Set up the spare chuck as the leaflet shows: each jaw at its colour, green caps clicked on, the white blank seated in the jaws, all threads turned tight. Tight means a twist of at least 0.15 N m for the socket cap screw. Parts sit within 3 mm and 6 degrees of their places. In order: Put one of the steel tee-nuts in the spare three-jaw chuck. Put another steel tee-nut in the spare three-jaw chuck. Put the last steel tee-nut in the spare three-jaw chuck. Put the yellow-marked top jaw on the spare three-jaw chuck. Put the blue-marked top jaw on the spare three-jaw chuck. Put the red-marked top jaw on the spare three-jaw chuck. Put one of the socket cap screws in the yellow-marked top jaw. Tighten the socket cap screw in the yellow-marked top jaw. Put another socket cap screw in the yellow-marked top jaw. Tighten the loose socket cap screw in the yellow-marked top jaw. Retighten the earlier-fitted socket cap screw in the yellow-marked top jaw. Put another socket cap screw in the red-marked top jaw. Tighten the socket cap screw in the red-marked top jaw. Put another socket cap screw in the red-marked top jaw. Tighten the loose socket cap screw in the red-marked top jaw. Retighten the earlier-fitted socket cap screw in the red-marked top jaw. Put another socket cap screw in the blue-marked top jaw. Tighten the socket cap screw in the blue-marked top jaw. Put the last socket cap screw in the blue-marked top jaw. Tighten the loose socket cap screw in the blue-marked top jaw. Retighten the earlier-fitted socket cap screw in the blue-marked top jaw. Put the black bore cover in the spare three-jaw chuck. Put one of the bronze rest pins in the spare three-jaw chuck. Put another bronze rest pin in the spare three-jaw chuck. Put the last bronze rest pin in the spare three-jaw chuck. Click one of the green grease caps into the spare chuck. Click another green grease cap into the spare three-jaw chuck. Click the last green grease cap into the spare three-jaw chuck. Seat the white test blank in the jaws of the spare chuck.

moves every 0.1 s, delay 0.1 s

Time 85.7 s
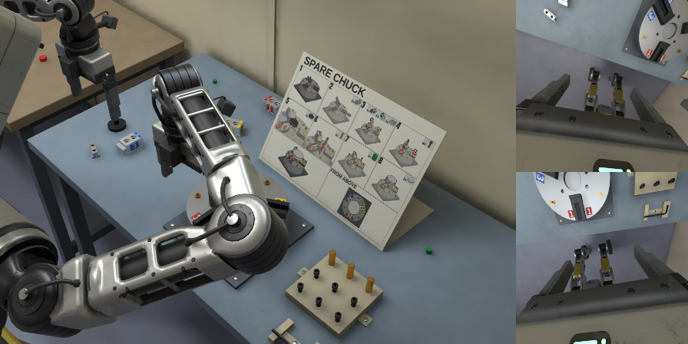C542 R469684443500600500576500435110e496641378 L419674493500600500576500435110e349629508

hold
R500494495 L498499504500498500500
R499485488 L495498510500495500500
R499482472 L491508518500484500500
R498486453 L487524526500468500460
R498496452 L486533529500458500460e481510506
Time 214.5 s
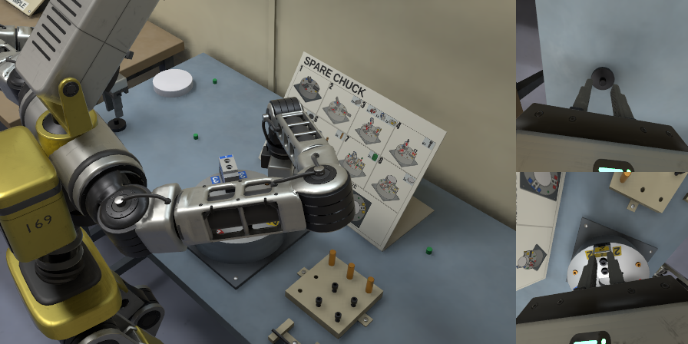C542 R512724478500600500492500400019e524655408 L401745582499600500569500428034e335674556

R499500503500442500500e500501503
R499500503500450500481
R500500501500490500500
R501500498500534500500
R501500497500555500500
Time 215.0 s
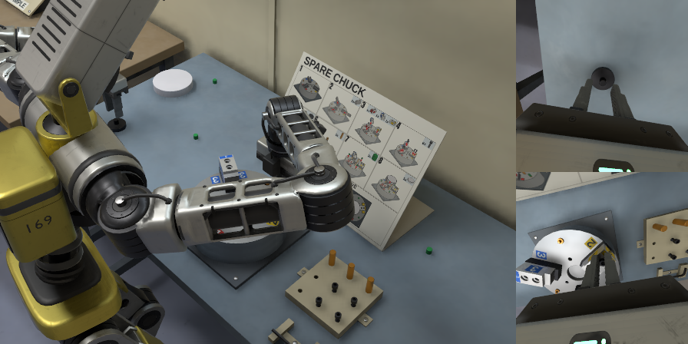C542 R512724480500600500565500424011e524656409 L400746582499600500569500428034e335675556

R500500496500558500500e499494498
R500500497500558500500e499494498
R499500497500559500500
R498500498501559500500e499496497
R498500498501558500500
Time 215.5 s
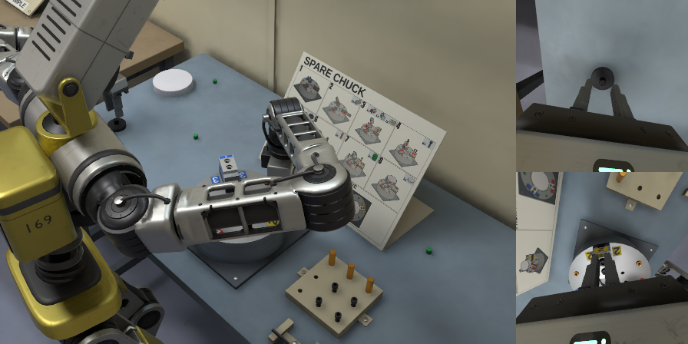C542 R512724478501600500465500406010e523654408 L401746582499600500569500428034e336674556

R497500499501558500500
R497500500501554500500e498493501
R498500501501534500500
R500500502500513500500
hold
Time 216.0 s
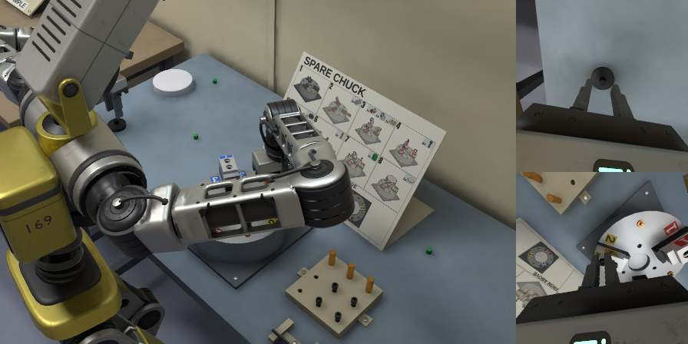C542 R511724476500600500404500473010e523652408 L400745582499600500569500428034e335675556

hold
R502500503501475500510
R503500504501450500509
R503500504501441500500
R502500505501441500500e501503502
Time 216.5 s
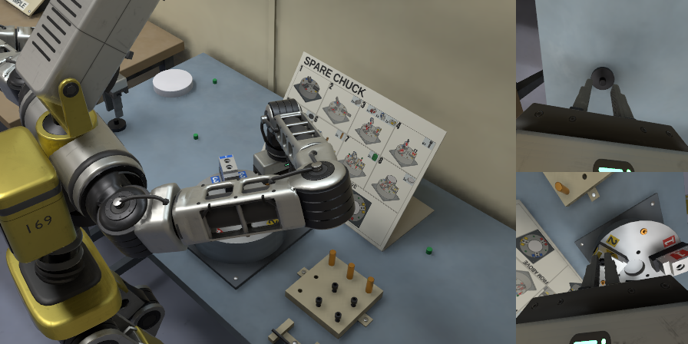C542 R512724477500600500417500444010e523653408 L401745582499600500569500428034e335675556

R501500505500440500500e501502503
R501500505500440500500e501503503
R501500503500441500500e501505501
R500500503500442500500
R499500503500442500500
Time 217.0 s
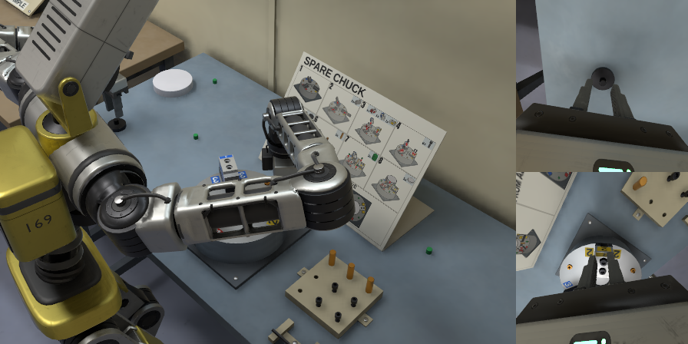C542 R512724479500600500514500401019e524655409 L400746582499600500569500428034e336674556

R498500502500450500481e500501502
R500500500500490500500
R501500498500534500500
R501500497500555500500
R501500497500558500500e499495498
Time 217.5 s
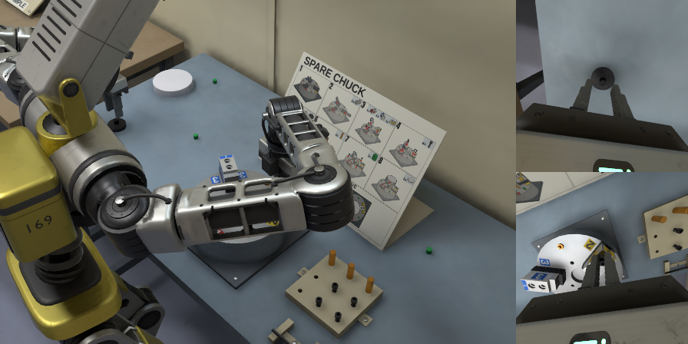C542 R512724479500600500550500413010e524656409 L400746582499600500569500428034e335675556

R500500497500558500500
R499500497500558500500
R498500498501559500500
R498500498501559500500e498492499
R497499499501558500500
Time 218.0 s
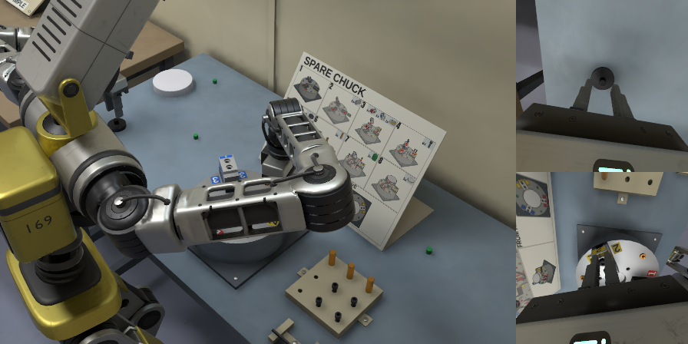C542 R512724477500600500445500416010e523654408 L401745582499600500569500428034e335675556

R498499500501554500500
R499499501501534500500
hold
R501499502500502500500
hold
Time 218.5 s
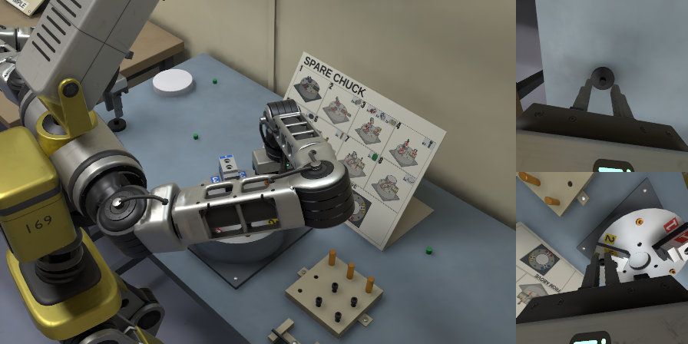C542 R511724476500600500403500475010e523652407 L400745582499600500569500428034e335675556

hold
R502499503501475499510
R503499503501451500509
R503499504500442500500e501503501
R502501503500441500500e501503502
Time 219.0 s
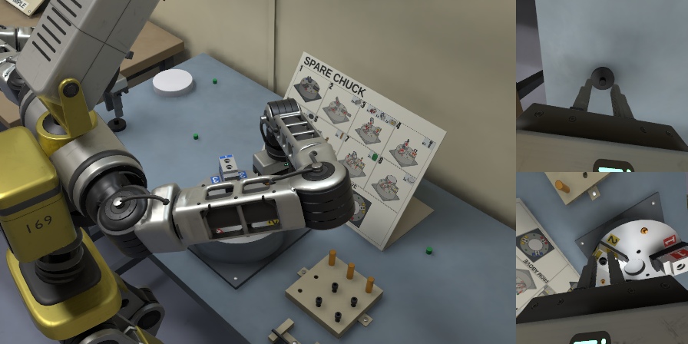C542 R512724477500600500417500444019e523653408 L401745582499600500569500428034e335675556

R502500503500441500500
R502500503500442500500
R500500503500442500500e501504502
R499500503500441499500
R499500503500441499500
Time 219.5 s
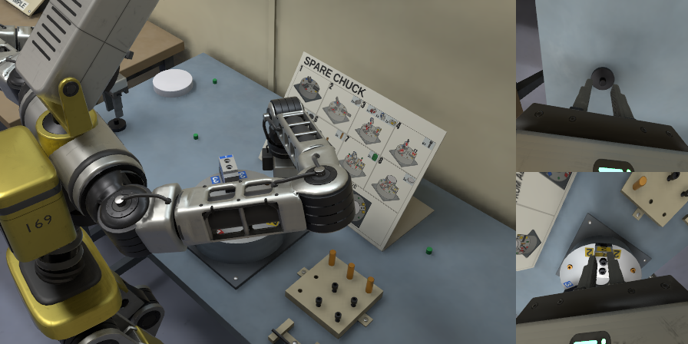C542 R512724479500600500513500401019e524656409 L401745582500600500569500428034e336674556

R499500502499450500481e500501503
R500500500500491500500
R501500499500534500500
R501500497500554500500
R501500497500558500500e499495498
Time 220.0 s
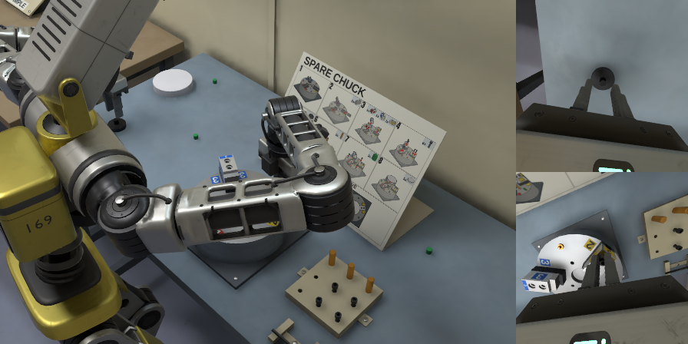C542 R512724479500600500550500413010e524656409 L400746582499600500569500428034e335675556

R500500497500559500500
R499500497501559500500
R498500498501558500500e499494497
R498500498501558500500
R497500499501558500500
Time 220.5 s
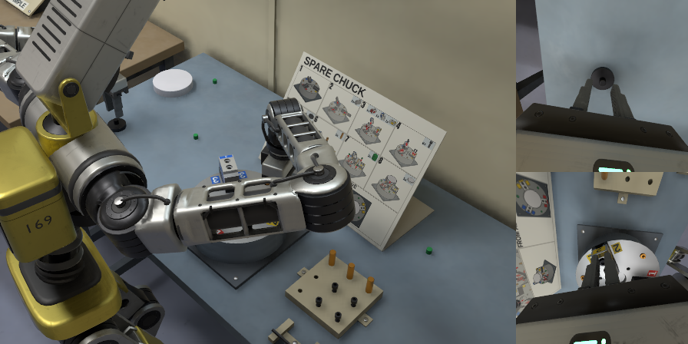C542 R512724477501600500445500416010e523654408 L401745582500600500569500428034e335674556

R497500500501555500500e499496500
R499500501501534500500
R500500502500512500500
hold
R501500502501500500500
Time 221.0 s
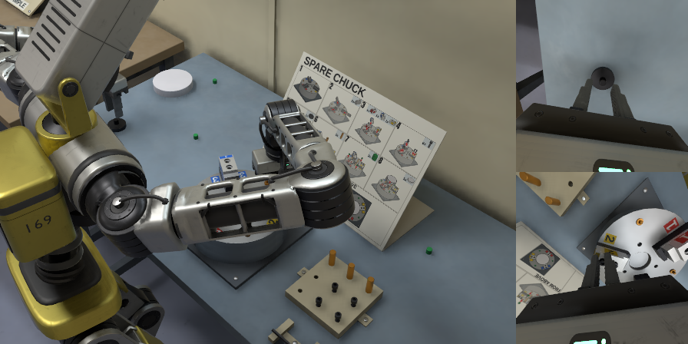C542 R511724476500600500403500475010e523652408 L400745582500600500569500428034e336674556

hold
R501500502501496500510
R502500503500475500509
R503500503500453500500
R502500502500443500500e501504500
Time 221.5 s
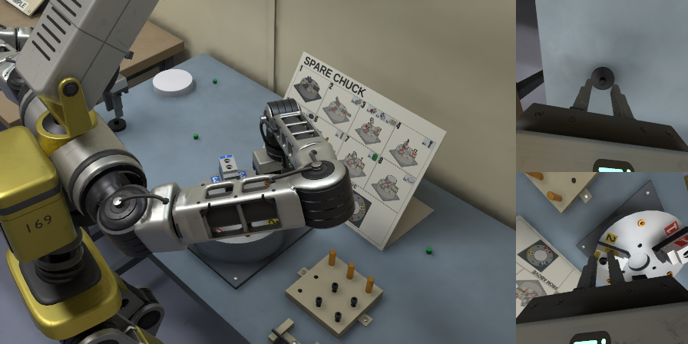C542 R511724477500600500408500461020e523653408 L400746582499600500569500428034e335674556

R502500502500442500500
R502500503500442500500e500501503
R501500503500442500500
R500499503500441500500
R500500502500441500500
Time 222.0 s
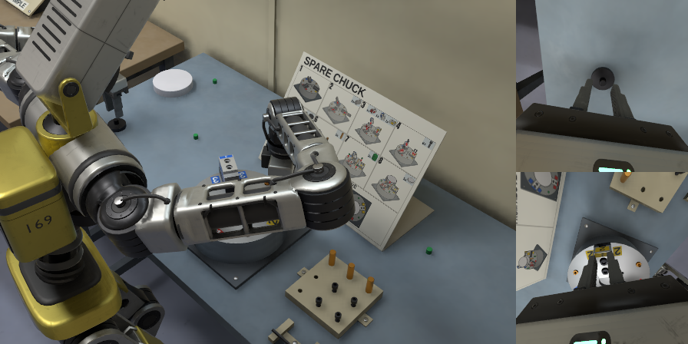C542 R512724479500600500491500400019e523655409 L400746582499600500569500428034e335675556

R499500503500442500500e501504502
R499500503500450499481
R499500500500490499500
R501501498500534500500e499495500
R501500496500555501500
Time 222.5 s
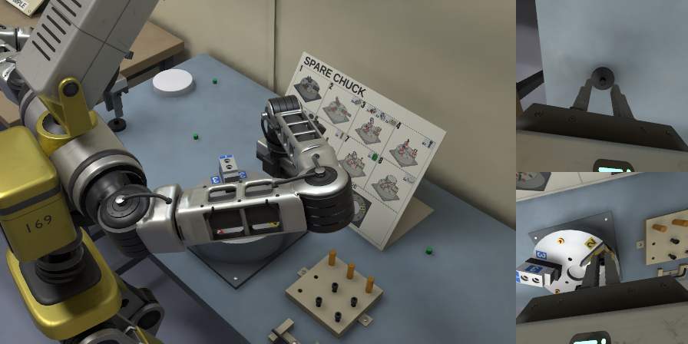C542 R512724480501600501565500424010e524657409 L400746582500600500569500428034e335674556

R500500496500559501500
R499500497500559500500
R498500497500558500500e499495499
R498500498501558500500
R497500499501558500500
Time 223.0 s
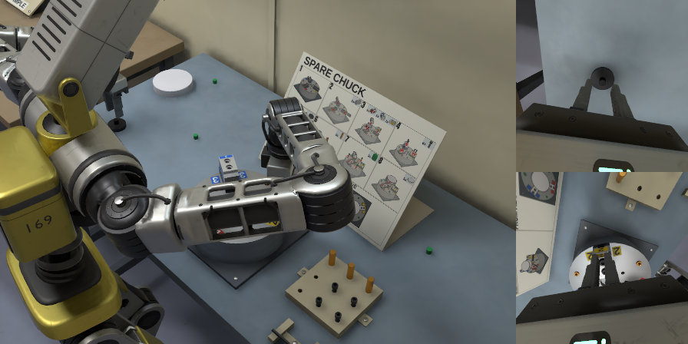C542 R512724478501600500465500406010e523654408 L401745582499600500569500428034e336674556

R497500499501558500500e499496498
R497500500501554500500
R498500501501534500500
R500500502501513500500
hold
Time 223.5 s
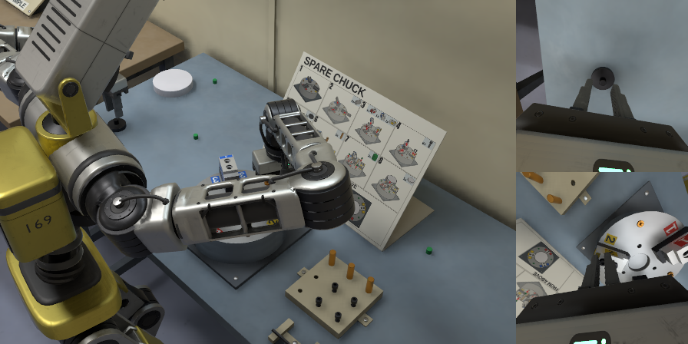C542 R511724476500600499404500473010e523653407 L400745582499600500569500428034e335674556

hold
R502500503501476500510e500500500
R503500504501453500509
R503500504500444500500
R502500503500444500500e501504501
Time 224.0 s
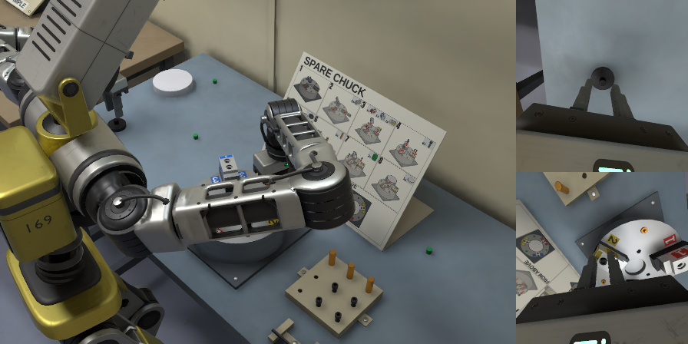C542 R512724477500600500417500445020e523653408 L400745582499600500569500428034e335674556

R501500502500444500500
R501500503500444500500
R501500503500444500500e500501503
R500500503500445500500
R499500503500445499500
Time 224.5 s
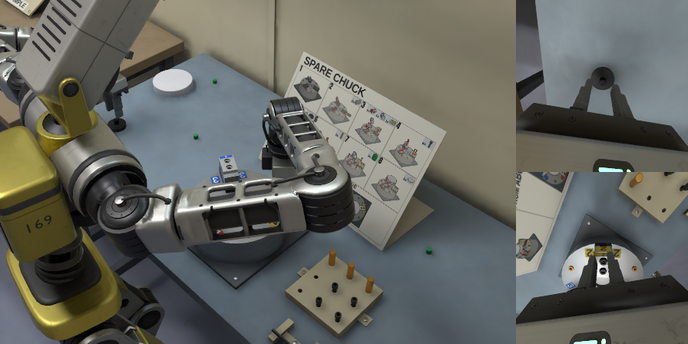C542 R512724479500600500507500400019e523655409 L400746582499600500569500428034e335675556

R499500502500448499481
R499500501500467500500
R500500500
hold
hold
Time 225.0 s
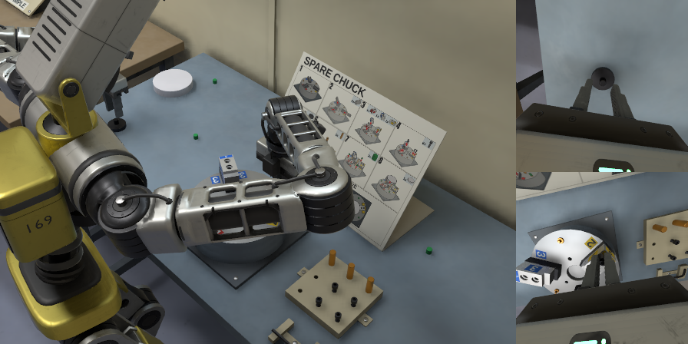C542 R512724480500600501570500429010e524657409 L400746582500600500569500428034e335675556

hold
R501500498500524500500
R501500497500544500500e499494499
R501500498500533500500
R500500499500512500500
hold
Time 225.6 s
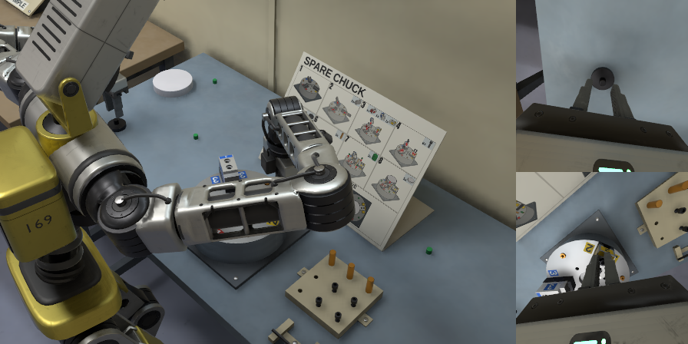C542 R512724479501600501535500406010e524655409 L401745582500600500569500428034e336674556

hold
R500500499500524500500
R500500497500545501500
R500500498500533501500
R499500500500511500500
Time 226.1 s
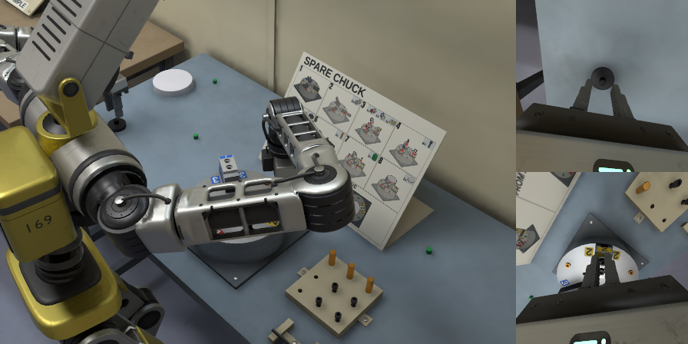C542 R513724478500600500500500400010e524655408 L401745582499600500569500428034e336674556

hold
R499500501500500500500
hold
R499500500500504500500
R499500499500524500500e499495500
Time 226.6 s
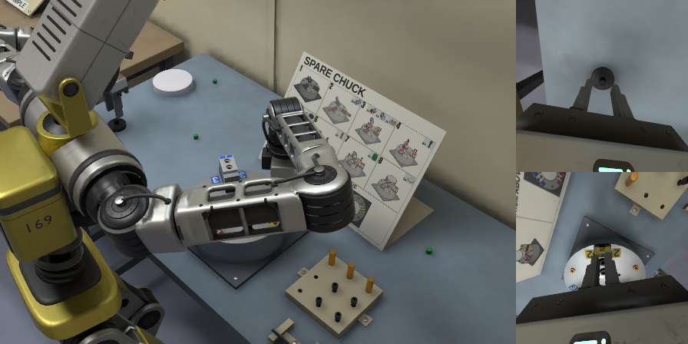C542 R512724478501600500489500401010e524655408 L401745582499600500569500428034e336674556

R499500499501541500500
R499500499501531500500
hold
R500500501500502500500
hold
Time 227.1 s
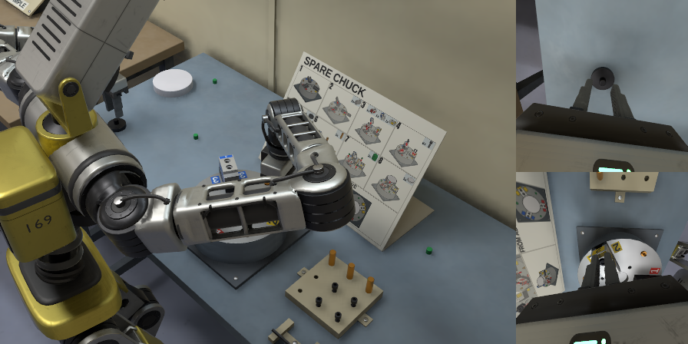C542 R512724477501600500449500414010e523654408 L400745582499600500569500428034e335674556

hold
R499500501501524500500
R498500500501544500500
R498500500501533500500
hold
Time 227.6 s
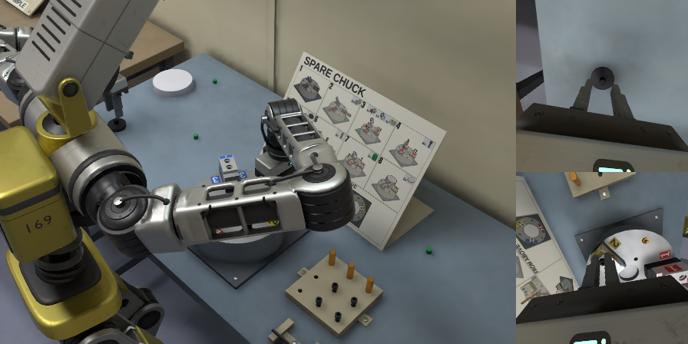C542 R512724477501600500420500440010e523654408 L400745582499600500569500428034e336674556

R500500502
hold
R500500502500504500500
R499500502501518500500e499495501
R499500501501530500500
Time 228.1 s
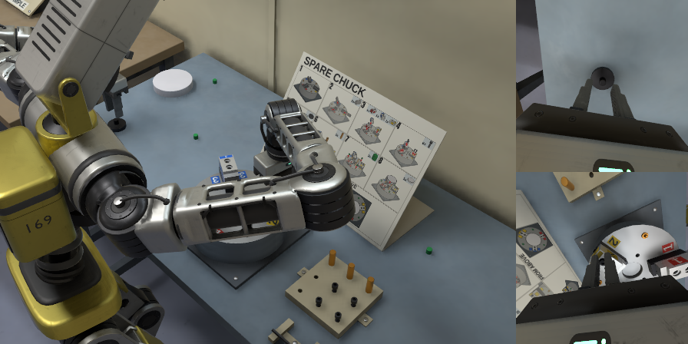C542 R511724477501600499415500448010e523654408 L400745582499600500569500428034e336674556

R499500502501523500500
R500500502
R500500502501503500500
hold
hold
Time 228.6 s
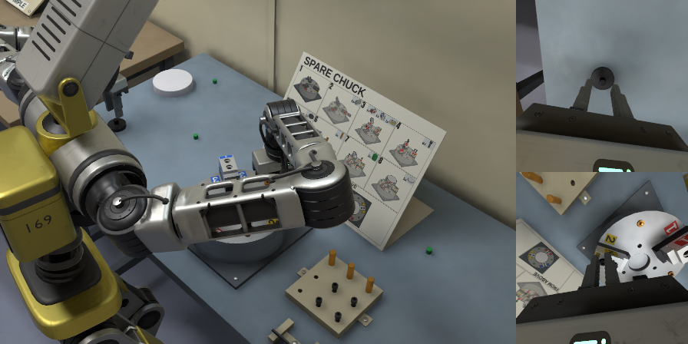C542 R511724476501600500404501471011e523652408 L400745582499600500569500428034e336674556

R502500503500477500510
R503500504500454500508
R503500503500445500500e501505501
R502500502500445500500
R501500502500445500500
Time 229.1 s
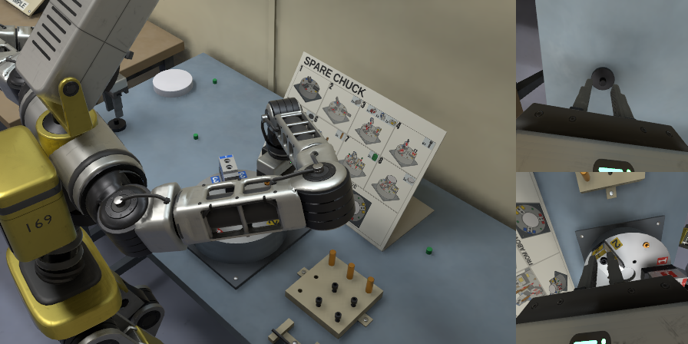C542 R512724478501600500441501419019e523654408 L400746582499600500569500428034e335674556

R501500503500444500500e500501503
R501500503500444500500
R500500503500445500500
R499500503499445500500
R499500503500448500481
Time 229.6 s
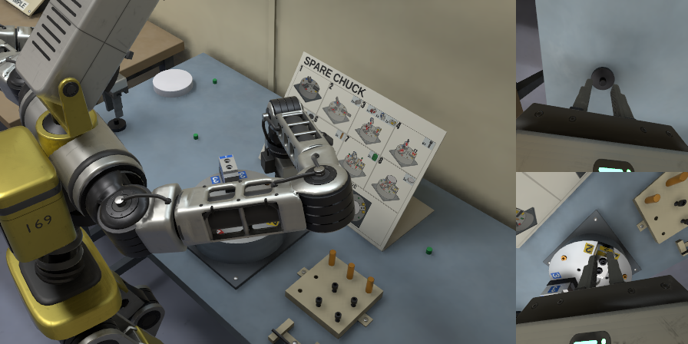C542 R512724479500600500540500408019e524656409 L400745582499600500569500428034e335674556

R499500502500467500500
hold
R500500499
hold
hold
R500500498500525500500e499495499
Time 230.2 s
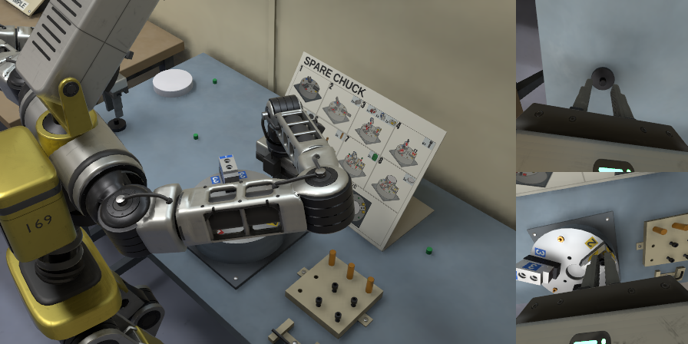C542 R512724480500600501573500431011e524657410 L400746582500600500569500428034e335674556

R501500497500545500500
R500500497500534500500
R496500497499513502500
hold
hold
